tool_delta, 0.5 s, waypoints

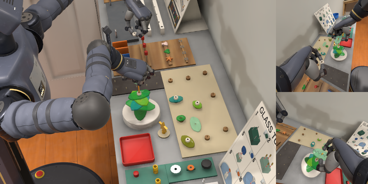R -79 1005 1101, 1 97 26, 100 0 -2, 19, tips 17 23 107, 17 70 107, 6 45 62, -10 42 56, -22 42 51. L -86 956 1283, -21 94 -27, -78 0 62, 4, tips 18 -33 106, 19 -60 108, 7 -44 67, -10 -41 60, -21 -41 54. Camera 2012, -5 69 72, 100 8 0

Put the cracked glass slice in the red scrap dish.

R491499458499500508485t501508498i501492498m500500501r500499501l500500500 L500500500500500500498t500499499i500503499m500500500r500500500l500500499
